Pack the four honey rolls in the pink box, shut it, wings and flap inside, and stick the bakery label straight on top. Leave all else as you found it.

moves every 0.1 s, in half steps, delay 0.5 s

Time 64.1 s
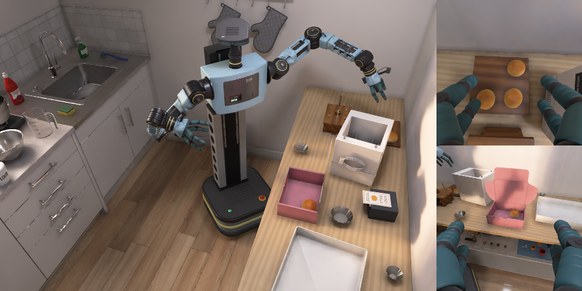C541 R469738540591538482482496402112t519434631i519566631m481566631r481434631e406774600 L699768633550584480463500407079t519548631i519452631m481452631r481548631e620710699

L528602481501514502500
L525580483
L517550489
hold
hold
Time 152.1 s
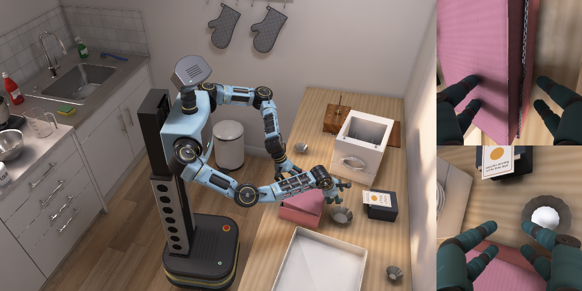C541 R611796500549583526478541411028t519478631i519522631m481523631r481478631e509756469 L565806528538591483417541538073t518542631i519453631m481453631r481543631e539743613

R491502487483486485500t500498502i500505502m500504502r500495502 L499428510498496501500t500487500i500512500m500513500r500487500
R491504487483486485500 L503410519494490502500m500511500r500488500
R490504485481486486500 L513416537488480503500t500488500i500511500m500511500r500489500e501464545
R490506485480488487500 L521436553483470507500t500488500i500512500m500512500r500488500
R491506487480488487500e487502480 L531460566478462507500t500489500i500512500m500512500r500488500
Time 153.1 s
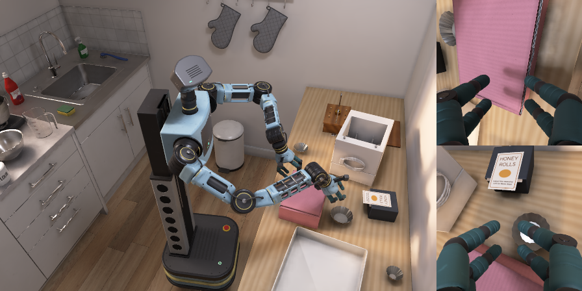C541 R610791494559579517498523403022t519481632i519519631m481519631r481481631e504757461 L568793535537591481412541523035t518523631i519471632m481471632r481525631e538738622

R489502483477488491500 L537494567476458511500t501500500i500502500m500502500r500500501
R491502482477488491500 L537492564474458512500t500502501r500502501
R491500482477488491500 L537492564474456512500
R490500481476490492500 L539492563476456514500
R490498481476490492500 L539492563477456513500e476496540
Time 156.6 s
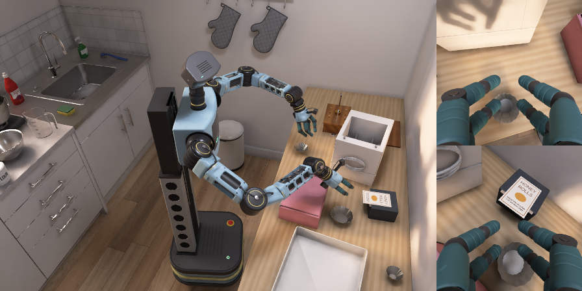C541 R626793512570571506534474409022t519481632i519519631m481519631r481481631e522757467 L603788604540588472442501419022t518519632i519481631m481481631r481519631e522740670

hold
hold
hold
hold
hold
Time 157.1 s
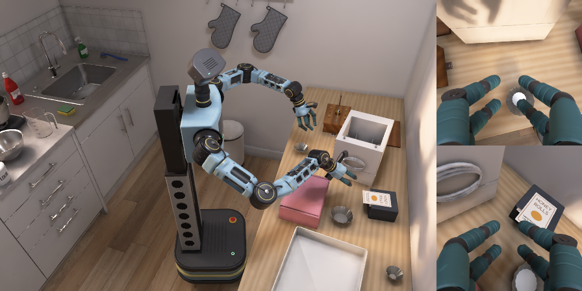C541 R627792516571570507535474410022t519481632i519519631m481519631r481481631e525757469 L603787607541587474443502418022t518519632i519481631m481481631r481519631e522739673

hold
hold
hold
hold
R495500496489496495500
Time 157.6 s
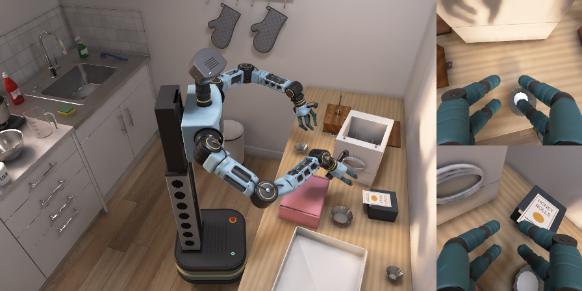C541 R628792517571571507535474410022t519481632i519519631m481519631r481481631e526757469 L603787608541587473443502418022t518519632i519481631m481481631r481519631e522739673

R496502493480490492500
R496504491468484488500
R497504488460482486500
R498506487455480487500
R498506487453480488500
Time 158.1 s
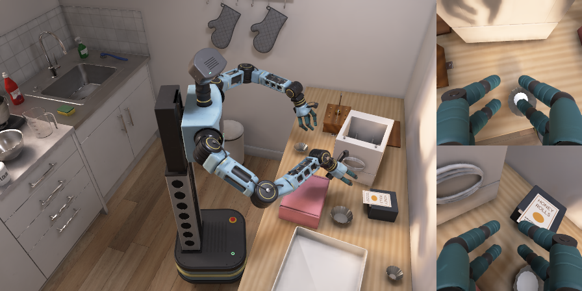C541 R628792517571570507535473410022t519481632i519519631m481519631r481481631e526757469 L603787608541587473443502418022t518519632i519481631m481481631r481519631e522739673

R498508487452480489500
R498508487453480490500
R497508485451480492500
R497506485452482493500e506490501
R496506486451482494500e507486500
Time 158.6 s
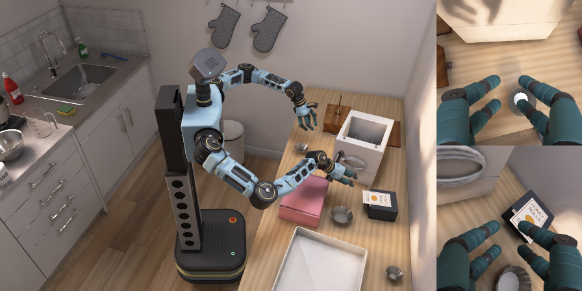C541 R628793514576565498542448425022t519481632i519519631m481519631r481481631e525757468 L603787608541587473443501418022t518519632i519481631m481481631r481519631e522739673

R496506486452484496500
R494508487452484496500
R496508486453486498500
R503516486458488499500
R511520488466492499500
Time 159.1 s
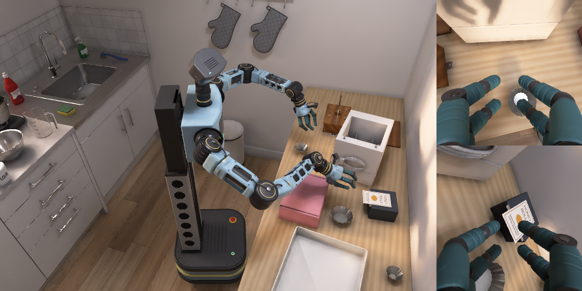C541 R628795511581558488546425453022t519481632i519519631m481519631r481481631e526755468 L603787608541587473443502418022t518519632i519481631m481481631r481519631e522739673

R511518491478496500500
hold
hold
hold
hold
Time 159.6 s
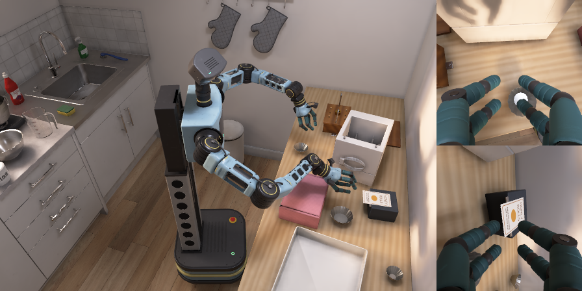C541 R629798508584551478548414484022t519481632i519519631m481519631r481481631e527755469 L603787608541587473443502418022t518519632i519481631m481481631r481519631e522739673

R512514497
R528530491
R540546488
R545550485500502500500
R545544485
R543532486
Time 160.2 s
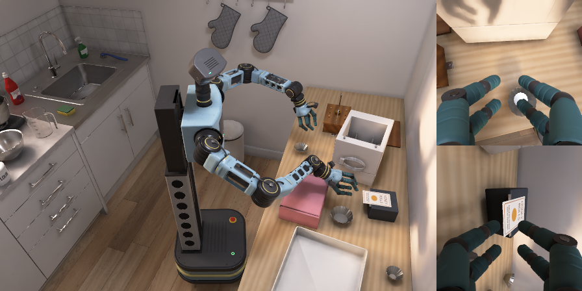C541 R630800508583550477548413486022t519481632i519519631m481519631r481481631e527755470 L603787608541587473443502418022t518519632i519481631m481481631r481519631e522739673

R542520487
R537510487
R527502490
hold
R503498498
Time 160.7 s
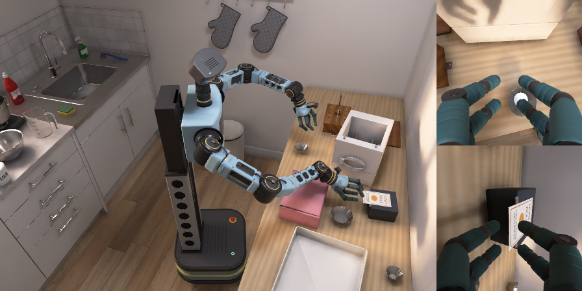C541 R639809505583550476548414486022t519481632i519519631m481519631r481481631e530758479 L603787608541587473443502418022t518519632i519481631m481481631r481519631e522739673

Rt500506500i500496500m500495500r500505500
hold
Rt500506499i500495500r500505500
Rt500506499i500495500m500495500r500505500
Rt500506500i500496500m500495500r500505500
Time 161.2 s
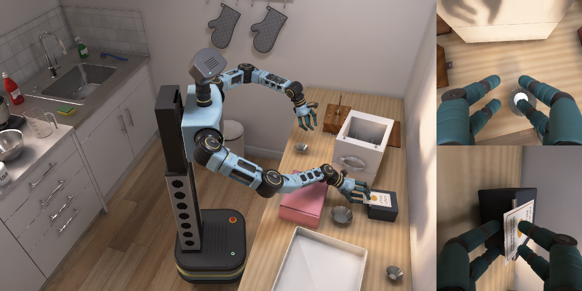C541 R644809504583550476548414486022t519481632i519519631m481519631r481481631e532758484 L603787608541587473443501418022t518519632i519481631m481481631r481519631e522739673

Ri500495500r500505500
Rt500505500i500495500m500495500r500505500
Rt500504500i500495500m500495500r500505500
Ri500498500m500495500r500505500
Rt500503498i500496498m500497498r500504498
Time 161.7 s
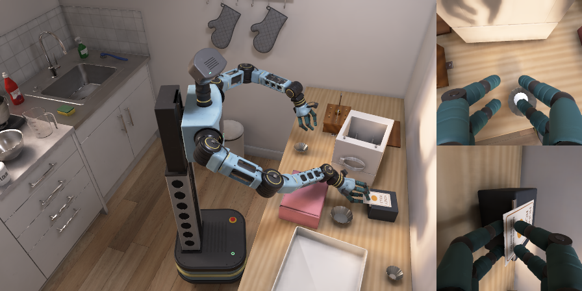C541 R644809504583550476548413486005t519491631i519512631m481512631r481489631e532758484 L603787608541587473443501418022t518519632i519481631m481481631r481519631e522739673

Rt500505497i500493496m500494496r500506496
Ri500493497
Rt500504498m500493497r500505497
Ri500494498
Rr500504499
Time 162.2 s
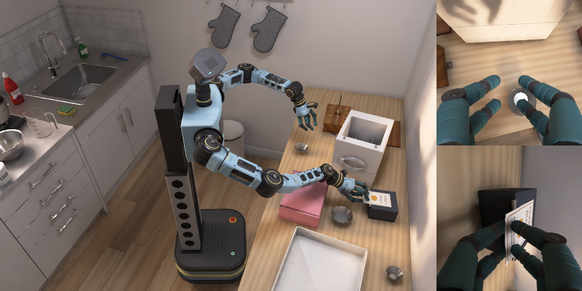C541 R644809504583550476548413486000t519494632i519510631m481509632r481493632e532758484 L603787608541587473443501418022t518519632i519481631m481481631r481519631e522739673

R496492498 L496496498
R497476499 L497494495
R493456500t500503499m500494498e504478481 L496490493
R487438502r500504498 L493488490501500497500
R476420504 L492486488
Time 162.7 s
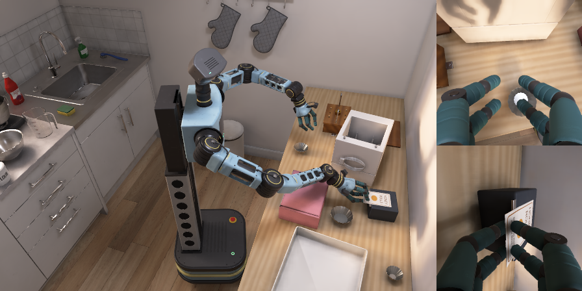C541 R644809504583550476548413486000t519494631i519509631m481509630r481494630e532758484 L603787608541587473443501418022t518519632i519481631m481481631r481519631e522739673

R468404507 L492486488
R453400516501498497500 L494486487499498498500
R433404530501498494500 L496488486
R411430550499498491500e478488452 L496490486
R394462568497502488500e483504475 L496490486
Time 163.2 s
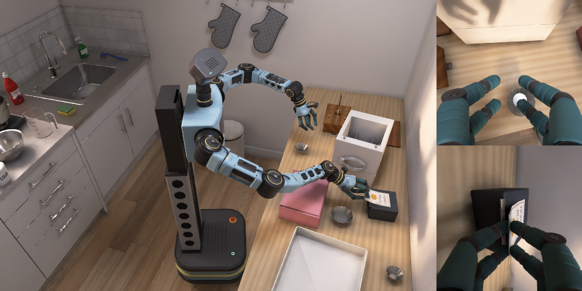C541 R642800504583550476548413486000t519495631i519508631m481507630r481494630e532754479 L602785607542587474443502418022t518519632i519481631m481481631r481519631e522739673

R395488577495504489500e493512497 L496494486500498500500
R408498575494508492500 L497496488
R434498560494508494500
R462496537 L498498494
R481496518
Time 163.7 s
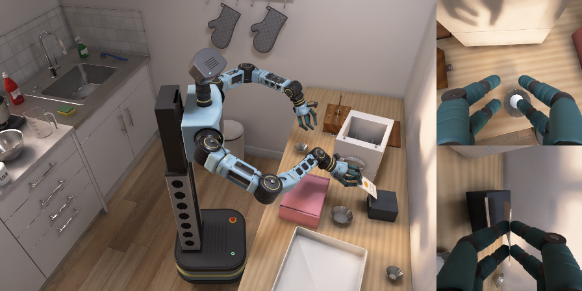C541 R627785512586546477544411487000t519495631i519508631m481507630r481494630e529751469 L602783604542587474444502417022t518519632i519481631m481481631r481519631e523739672

hold
hold
hold
B500500499
B498499492
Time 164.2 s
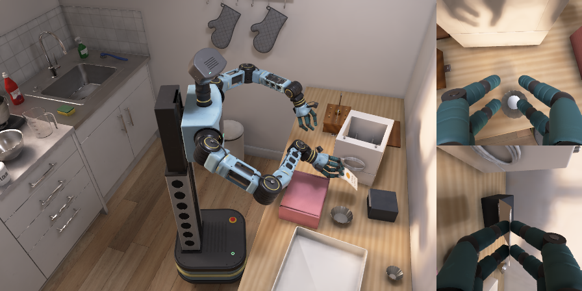C541 R617785521586543472541410488000t519495631i519508631m481507630r481494630e529753472 L602783603542587474445502417022t518519632i519481631m481481631r481519631e524739671

B495498477
B491497460
B488497445
B486496435
B485496428
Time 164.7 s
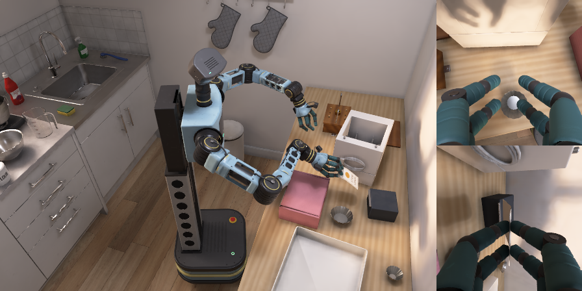C541 R616785519586543471541410488000t519495631i519508631m481507630r481494630e528753472 L602783601542587473443502418022t518519632i519481631m481481631r481519631e525739671

B484495426
B485496428
B486496435
L498500501 B488497446
B491497460
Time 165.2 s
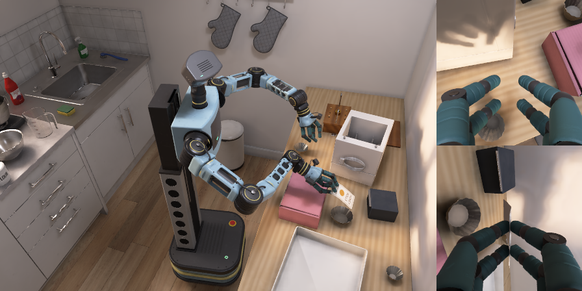C541 R596785485577543453537410479000t519495631i519508631m481507630r481494630e503753458 L600783568535587465427502431022t518519632i519481631m481481631r481519631e538739655

B495498477
hold
hold
hold
hold
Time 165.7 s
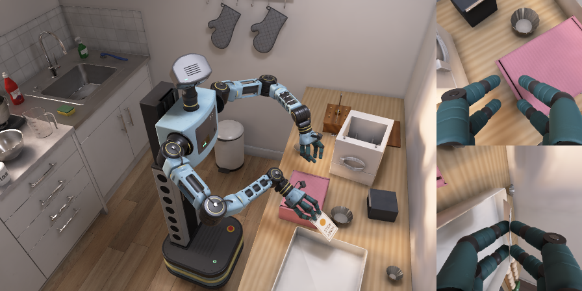C541 R572785458567543439532410472000t519495631i519508631m481507630r481494630e473753450 L592783539528587459415502447022t518519632i519481631m481481631r481519631e549739634

hold
hold
hold
hold
R498500530499498498500 L502494496
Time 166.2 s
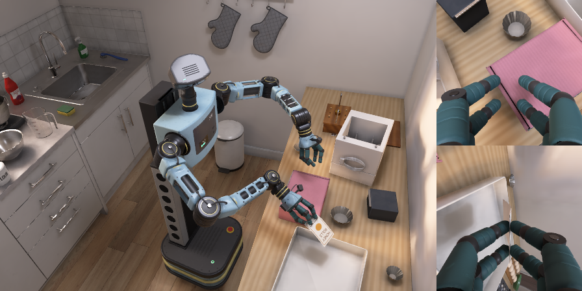C541 R572785458567543439532410472000t519495631i519508631m481507630r481494630e471753450 L592783538528587459415502447022t518519632i519481631m481481631r481519631e549739633

R499502563499494496500i500494497m500497499 L509488492497498499500
R500506601499490496500 L514484486
R498506624498486494500e536518541 L518480481
R498508638498482494500 L522478478498502501500
R494506643497480495500 L524474479
R493502646497478495500 L526474481501504502500
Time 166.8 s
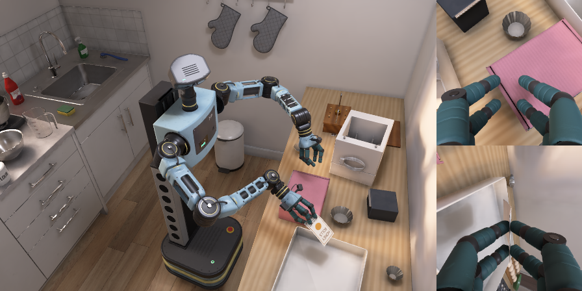C541 R572785463568542440532409473000t519495631i519508630m481507630r481494630e472754451 L593783537528587458415502447022t518519632i519481631m481481631r481519631e550739632

R492500644497476495500e539514556 L527474482503504501500
R494496643497474495500e538510557 L521480481503504501500
R497498636497474495500e535508556 L516488480503504501500
R497506615497478495500e527512552 L507498481
R497516586498484494500e519514543 L501502483502502499500
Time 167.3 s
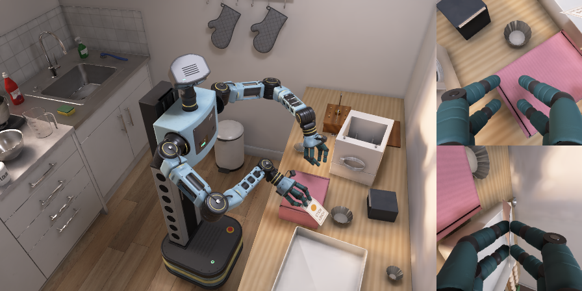C541 R571786488575539447532408478000t519495631i519508630m481507630r481494630e479758460 L597779534527586457415501448022t518519632i519481631m481481631r481519631e552738627

R498516552499490496500
hold
R497504507 L496500498
hold
hold
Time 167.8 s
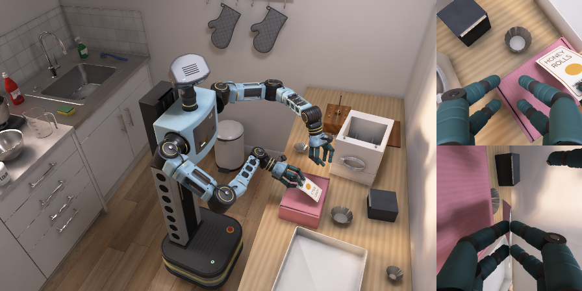C541 R571787513584535458531406485000t519495631i519508630m481507630r481494630e486761471 L600777530525587458413501450022t518519632i519481631m481481631r481519631e553737622

hold
hold
hold
R498500497 L496498498
hold
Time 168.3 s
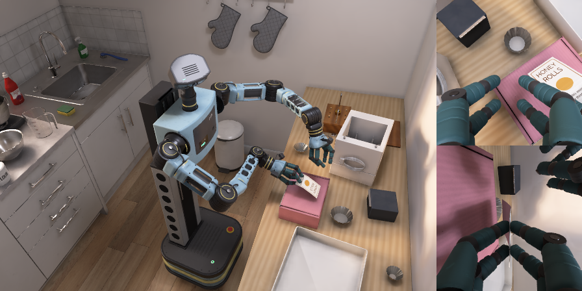C541 R571789516585534460531406485000t519495631i519508630m481507630r481494630e486762472 L600777530525587459413501450022t518519632i519481631m481481631r481519631e553737621

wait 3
R499516503 L490512481504496502500
R502532506501498502500 L483528463508492504500
R500540507502498506500 L476544446510490508500
R499538506506498513500 L473550441512488507500
R496532505509498521500 L472552439512488507500
R493528504513500527500 L472552439512486507500
R492524503515500533500e504494499 L472552439513486508500
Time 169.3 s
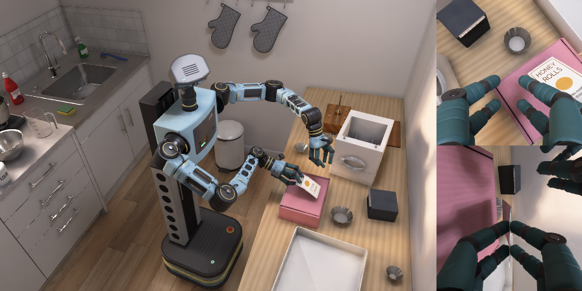C541 R571791516585534460531406485000t519495631i519508630m481507630r481494630e486762473 L599779528525588460414501449022t518519632i519481631m481481631r481519631e554738619

R494520502517500537500 L472554439513486508500
R496514501516500535500 L475552447512488507500e489512421
R497510499514500529500 L479552457509490506500e487510434
L483546468508492504500
L487542477505492504500
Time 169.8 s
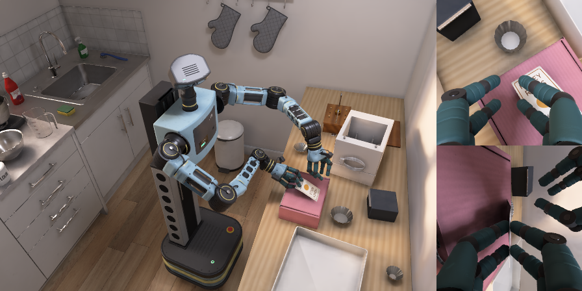C541 R571798518580548463544412480000t519495631i519508630m481507630r481494630e486764474 L595790516523593470419501442022t518519632i519481631m481481631r481519631e554741604

R498500501502500503500 L493536486
L496530493
L496520498
Rt500502499i500496498m500497499r500503499
Rt500501500i500499500m500499500r500501500
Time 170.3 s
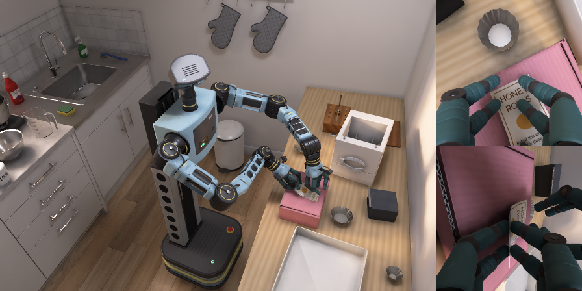C541 R571801518570564468558423474000t519495631i519508630m481507630r481494630e486763474 L591800507520595478423501436022t518519632i519481631m481481631r481519631e552743591

Rt500499500i500501500m500501500r500499500 Lr500502501
Rt500497500i500503500m500503500r500497500
Rt500495500i500505500m500505500r500495500 Lr500503501
Rt500487500i500510500m500510500r500488500
Rt500486500i500508501r500487500 Lr500504501
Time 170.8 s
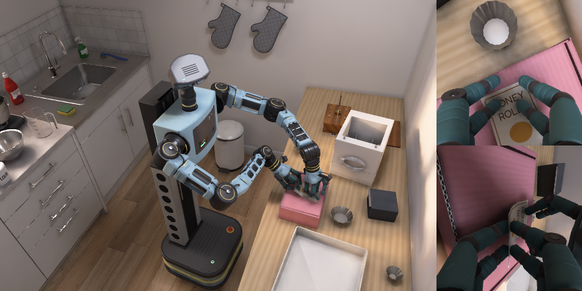C541 R571801518569565468559424473000t519495631i519508630m481508630r481494630e487762474 L591803506520596478424501435022t518519632i519481631m481481631r481517631e551744589

Rt500488499r500488499
Rt500492499r500491499 Lm500500501
Ri500501500r500495500 Lr500504502
Rt500501500i500496499m500497500r500503500
Rt500506500i500493498m500494499r500509499 Lr500502501
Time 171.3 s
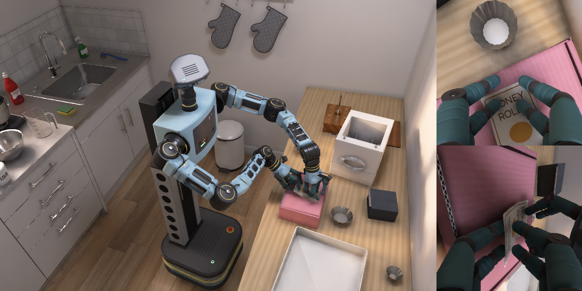C541 R571801517569564468559424473013t519485631i519515631m481514631r481486631e487762474 L591803506520596478424501435022t518519632i519481631m481481631r481518630e551744589

R496498501500498500500i500493498
R496498501500490500500
R494498502500482500500t500504499i500496499m500496499r500504499 Lm500498501
R492498503500472500500t500502500i500499500m500498500r500501500
R488496503500464500500m500499500
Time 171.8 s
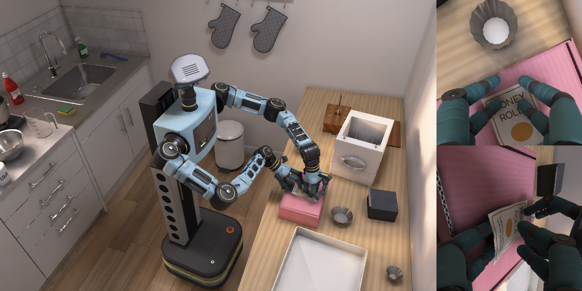C541 R571801518570564468559423473023t519477630i519517631m481517631r481478631e487762474 L591803507520596478424501435022t518519632i519481631m481482631r481519631e551744589

R486496504500458500500i500501501m500501501r500499501
R484494505500456500500
R484496505502460499500 Lm500497501
R483496507500466500500t500498501i500508501m500506501r500496501
R472496512500474500500m500506501r500495501e482488469
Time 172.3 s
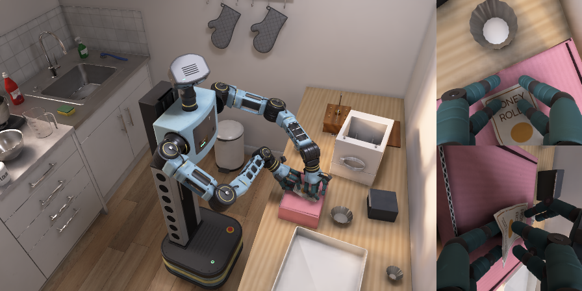C541 R570801518572564475561423479010t518484631i519510629m481511630r481486629e484762470 L591803506520596479424501435022t518519632i519481631m481482631r481519631e551744589

R464496514500482500500i500506501
R456496517500486500500t500499500r500497500
R457496519501490502500
R467496515 Lm500498500r500500501
hold
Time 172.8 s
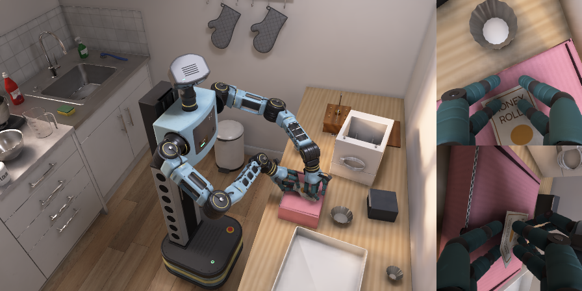C541 R567800520577564496564423497017t519483631i519516631m481516631r481482631e479760461 L590803506520596478424501435022t518519632i519481631m481482631r481520631e551744589

R491498504500498500500r500500499 Lr500500501
hold
Rr500501500
R500500500r500501500
hold
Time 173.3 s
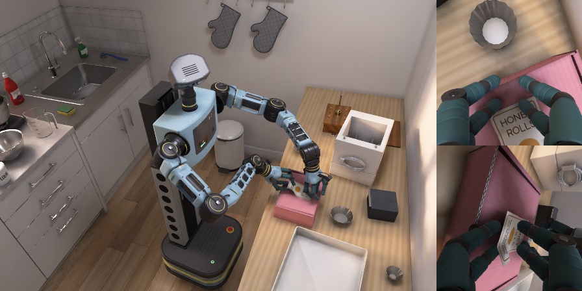C541 R561800523576564502564423501020t519482631i519518631m481518631r481480631e477760458 L590803506520596478424501435022t518519632i519481631m481481631r481520631e551745589

Rr500501500
Rr500501500
Rr500501500 L499498503m500500501
Rr500501500 L499488503
L488482508500496500500
